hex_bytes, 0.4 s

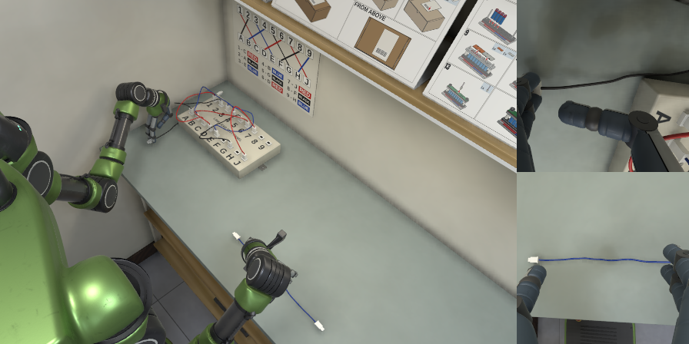R 34 1084 629, 28 86 43, 70 12 -70, 122, tips 0 -70 146, 12 69 147, -12 69 147. L -336 1176 1234, 10 99 10, 67 -15 73, 29, tips 0 -27 116, 12 -72 146, -12 -73 147. Base. Camera 1218, 0 76 65, 100 0 0

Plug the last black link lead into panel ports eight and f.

80080080080080080007980080080080080080080080080082960B72B800800800C51800800800800800800800800800800800800
